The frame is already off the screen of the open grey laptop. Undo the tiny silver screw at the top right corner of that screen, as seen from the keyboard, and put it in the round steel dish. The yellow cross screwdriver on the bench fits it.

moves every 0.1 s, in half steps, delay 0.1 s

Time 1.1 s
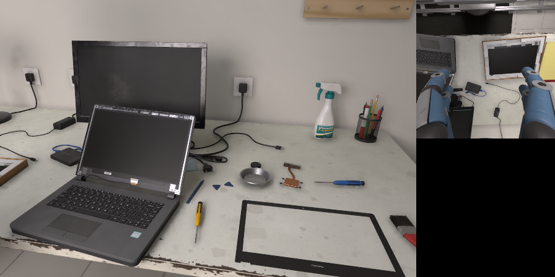C524 R342534425500600501402500518126t518426647i518574647m482574647r482426647e347440336

hold
B500497500
B500488500
B500476500
B500464500
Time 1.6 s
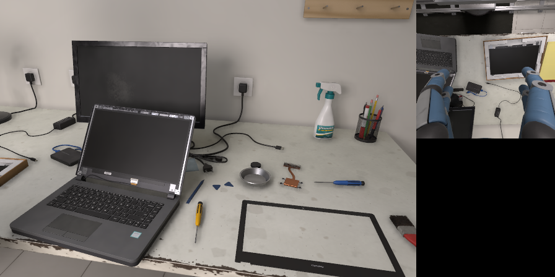C524 R345534425500600501402500518126t518426647i518574647m482574647r482426647e349440335

B500454500
B500446500
B500439500
B500435500
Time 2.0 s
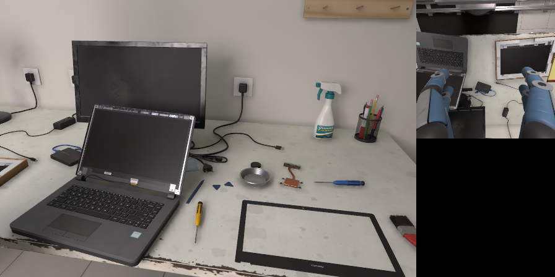C524 R365534421500600501402500518126t518426647i518574647m482574647r482426647e367440332

B500433499
B500434499
B500437500
B500442500
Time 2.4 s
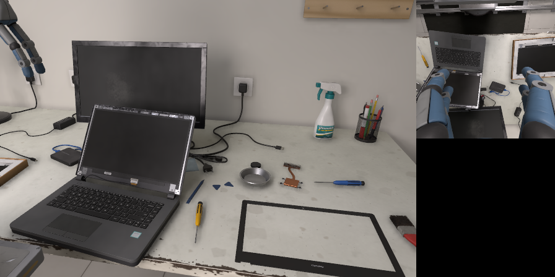C524 R393534416500600501402500518126t518426647i518574647m482574647r482426647e395440327

B501449500
B501457500
B500467500
B499479500
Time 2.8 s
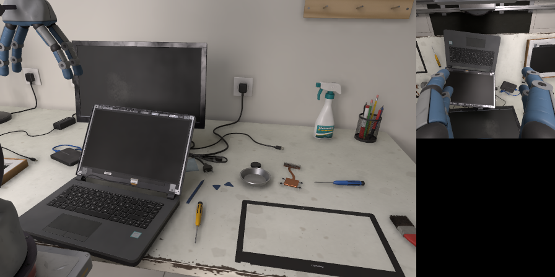C524 R414534413500600501402500518126t518426647i518574647m482574647r482426647e417440324

B500491500
hold
hold
hold
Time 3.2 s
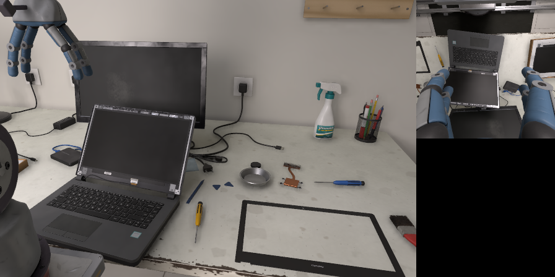C524 R417534412500600501402500518126t518426647i518574647m482574647r482426647e422440323

hold
hold
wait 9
R506504505500508500500t500503500i500497500m500497500r500503500
R514508509500516500500t500506500i500494500m500494500r500506500
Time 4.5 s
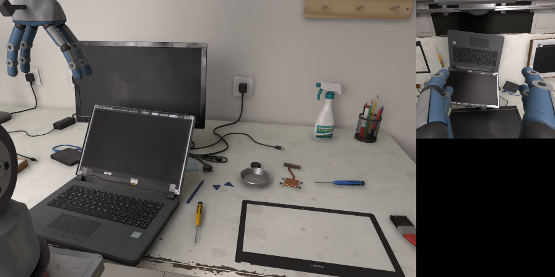C524 R417534412500600501402500518126t518426647i518574647m482574647r482426647e422440323

R518512510500524500500t500509500i500491500m500491500r500509500
R521514512500528500500t500510500i500490500m500490500r500510500
R528520516500538500500t500509500i500489500m500489500r500511500
R539526519500546500500t500507500i500489500m500489500r500511500
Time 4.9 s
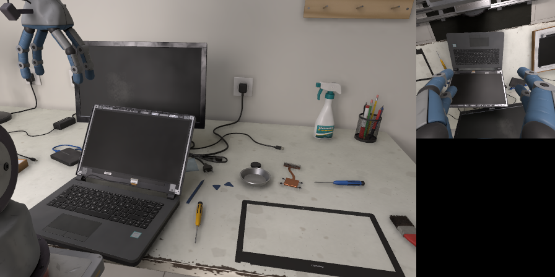C524 R421536414500600500406500533113t518436647i518564647m482564647r482436647e422440326

R543528520500554500500t500506500i500489500m500489500r500511500
R546530520500556500500t500505500i500489500m500489500r500511500
R548530517501556498500t500506500i500489499m500489499r500511499
R551532517501556498500t500507500i500489495m500489495r500511495
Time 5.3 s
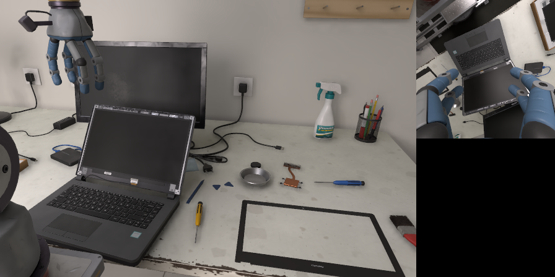C524 R430542418499600500425499566091t518444647i518551647m482551647r482449647e422440333

R551532514500558500500t500508500i500489490m500489490r500511490
R552534512500558500500t500509499i500489487m500489487r500511487
R552532510500556497500t500509494i500490488m500490488r500510488
R553532508498556499500t500509491i500490493m500490493r500510493
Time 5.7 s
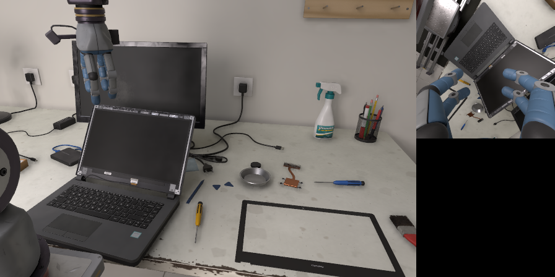C524 R441549421499600501459499591066t518454647i518536638m482536638r482464638e425440340

R552532507500556500500t500509489i500490497m500490497r500510497
R554534504500558500500t500509489i500494499m500494499r500506499
R554534501501558498500t500510492i500494499m500494499r500506499
R554534498501556498500t500508496
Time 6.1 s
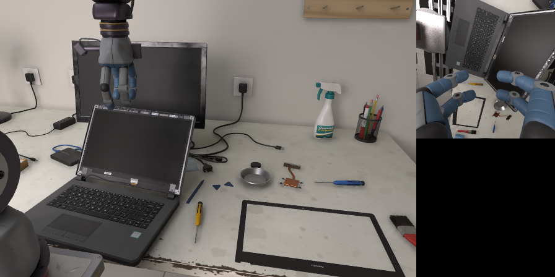C524 R452556423499600500500500600043t518466635i518525631m482525631r482475631e428442347

R554534495498556499500t500507499
R554536495498556499500t500506500i500499500m500499500r500501500
R555536494500556500500
R556536489501556498500t500506498i500494498m500494498r500506498
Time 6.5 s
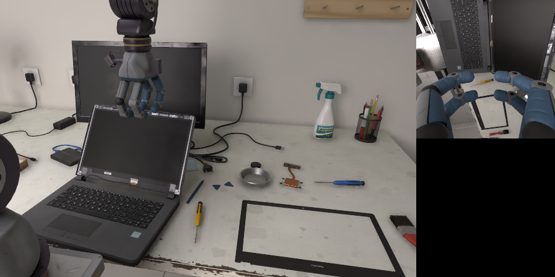C524 R464563422500600500541500591030t518476631i518522630m482522630r482478630e433443353

R554538488501558498500t500501499i500500501m500500501r500500501
R553540487500558500500t500503498i500494498m500494498r500506498
R554542485498556499500t500499501i500503501m500503501r500497501
R554546483498556499500t500499501
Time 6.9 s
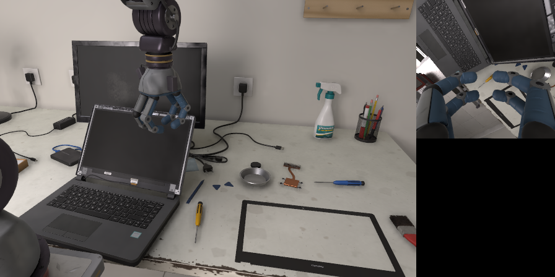C524 R476571420499600500575500566024t518479630i518519630m482519630r482481630e440446359

R554550480501556498500
R552556478501556498500
R551564477498554499500
R546572479498550499500
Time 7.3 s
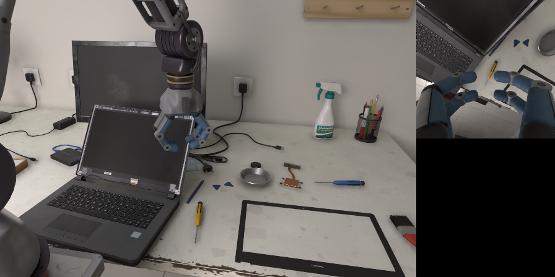C524 R487582415500600501595500530027t518479630i518521630m482521630r482479630e449450364

R538576480500542500500
R528580482500534500500
R516584487501522498500
R504580493
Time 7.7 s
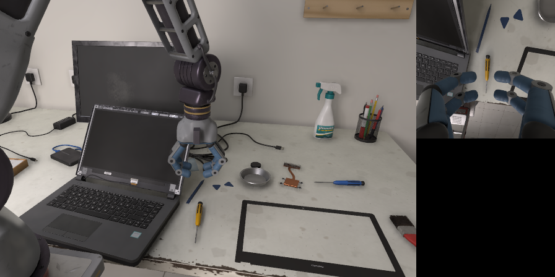C524 R495598411499600500600501498027t518479630i518522631m482522631r482478631e461457372

R500564494500502500500
R498544496
R498522499
hold
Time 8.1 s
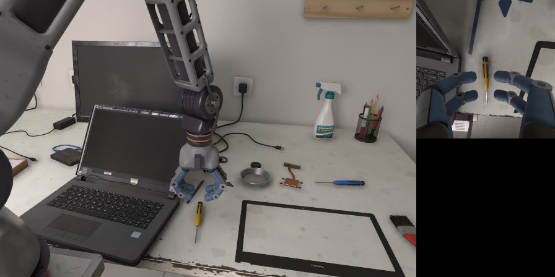C524 R496612410499600500600501493027t518479630i518522631m482522631r482478631e468465379

hold
hold
R500522497
R501542496
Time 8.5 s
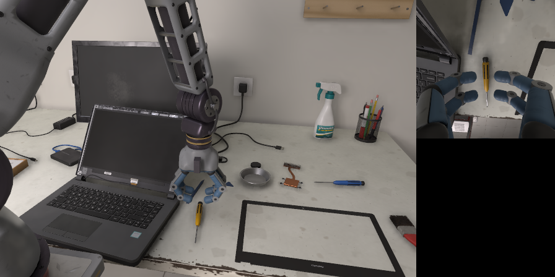C524 R496613410500600500600500494027t518479630i518522631m482522631r482478631e468465379

R501548496498500499500
R500538497
R498530499
R501522498
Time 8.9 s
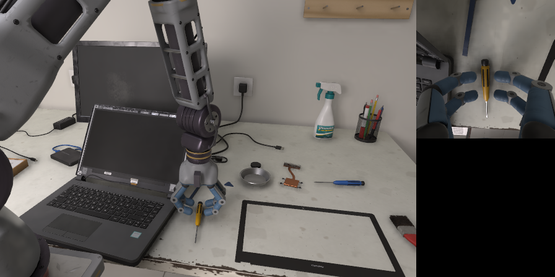C524 R496623409500600500600500494027t518479630i518522631m482522631r482478631e473471384

R501520498
R500518500
R500510500
R500504500
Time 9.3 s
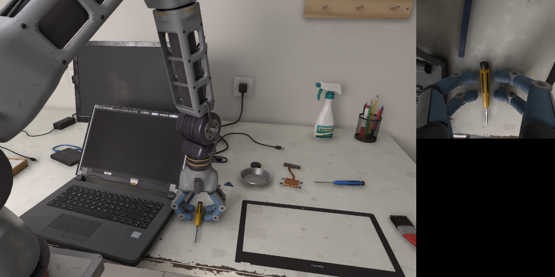C524 R496627409500600500600500494027t518479630i518522630m482522630r482478630e475475386

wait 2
R500502500
Rt500503500i500499500m500499500r500502500
R500500500t500506500i500496500m500495500r500505500
hold
Ri500496500m500495500r500505500
Rt500502500i500496500m500495500r500505500
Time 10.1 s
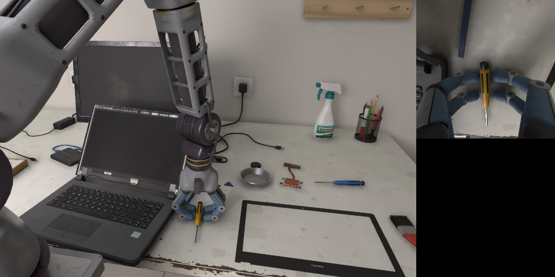C524 R496627409500600500600500494019t518483630i518519630m482518630r482482630e475475386

Ri500496500m500495500r500505500
Rt500502500i500496500m500495500r500505500
Rt500498500i500500501m500499500r500501500
Rt500502498i500495497m500495497r500506497
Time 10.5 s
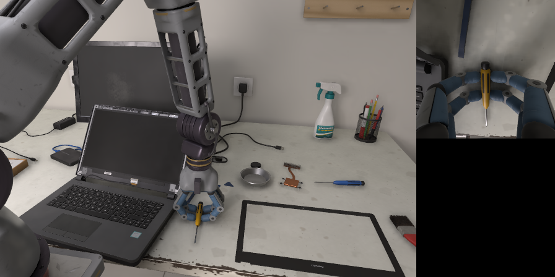C524 R496626409500600500600500494014t518485630i518515630m482514631r482486631e475475386

Rt500506496i500489494m500489493r500511493
R500500500t500509495i500485492m500485491r500515491
R500486500i500487493
R500468500i500489494m500487493
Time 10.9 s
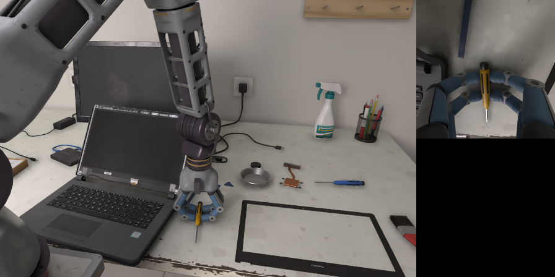C524 R496627409500600500600500494011t518486629i518513629m482513629r482487630e475475386

R500448500
R498434499499498502500
R483430486495490512500
R468438470491482524500
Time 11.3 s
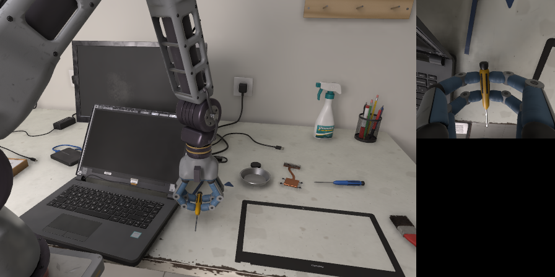C524 R496617409500600499600500494010t518486630i518512629m482512629r482487630e470468381

R450458463492474535500
R437476463494468545500
R434486470500466550500
R434488479507468550500
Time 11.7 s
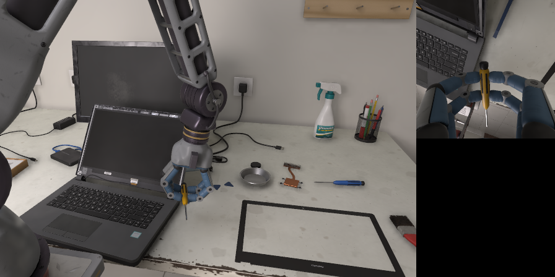C524 R485607401478597492597523511010t518486630i518512629m482512629r482487630e468463375

R437484488514472548500
R440478497520474548500
R444472505528476547500
R448470512532478545500
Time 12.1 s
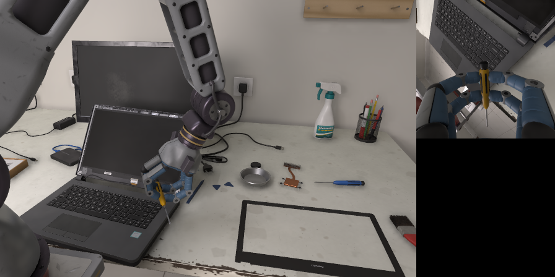C524 R471603399448585492578552535010t518486629i518512629m482512629r482488630e472465375

R457464516538482542500
R464460522542486540500
R471456525544490537500
R476456529547492534500
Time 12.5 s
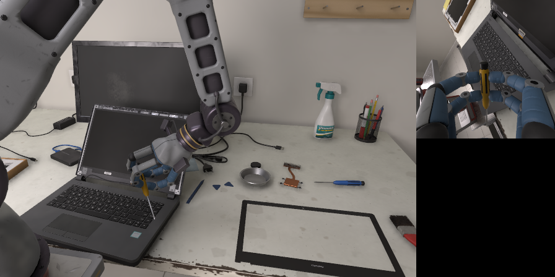C524 R460595402424565504554559560010t518486629i518512629m482512629r482488630e477468374

R483454530550494531500
R487454531552498528500
R496452530555502525500t500508495i500490496m500488495
R500450531554504522500
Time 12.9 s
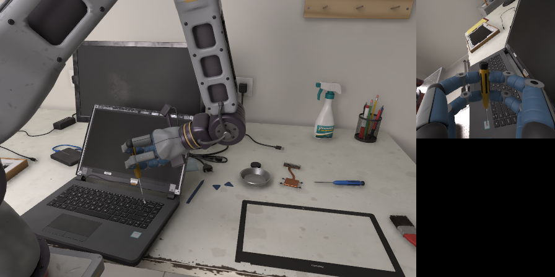C524 R456584409412542519539544581010t518486629i518512629m482512629r482488630e481471374

R507450529556506518500
R512450529557510516500
R518450528557512514500
R522452526556514511500
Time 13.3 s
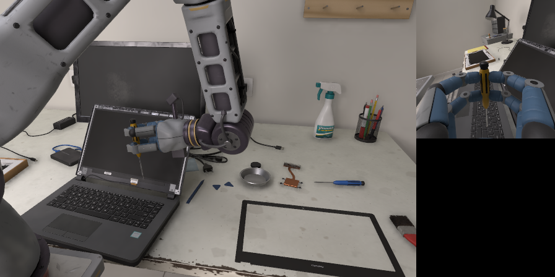C524 R457573416409519536538513591010t518486629i518512629m482512630r482488630e485473373

R528452523555518509500
R529454522555520507500
R533456520554522504500
R536458520553524503500
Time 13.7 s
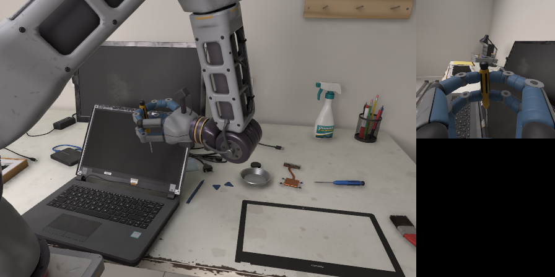C524 R463562422413496549549479585010t518486629i518512629m482512630r482488630e489476372

R538462517551526501500
R538464517548526499500
R539472519544526498500
R536482522539524497500
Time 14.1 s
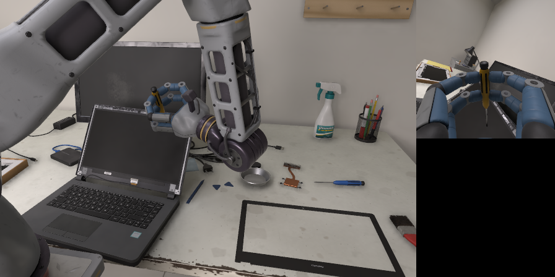C524 R471552426423475559562451561010t518486629i518512629m482512630r482488630e492479372

R524498528527518499500
R510510529513508500500
R500512521
hold
